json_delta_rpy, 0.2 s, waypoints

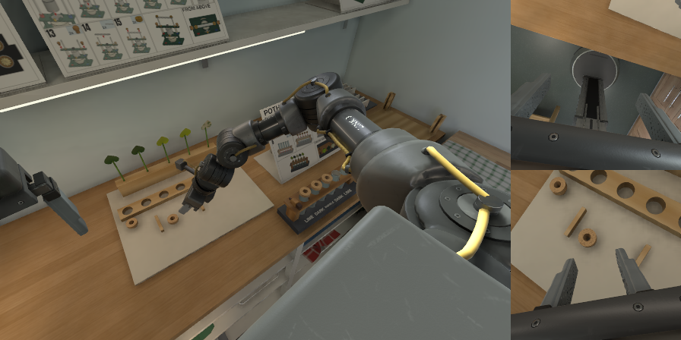R 601 -179 991, 44 36 -82, 62 -78 -1, 50. L 380 76 1349, 0 0 -100, 0 -100 0, 110. Base. Head -40 46. Camera 112 -51 1615, 53 -45 -72, -64 -77 0

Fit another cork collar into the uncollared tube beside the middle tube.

{"right": {"position": {"x": 23.9, "y": 36.2, "z": -29.2}, "rotation": {"roll": -0.3, "pitch": -0.4, "yaw": -0.5}}, "left": {"position": {"x": -0.3, "y": -0.4, "z": 0.0}}}
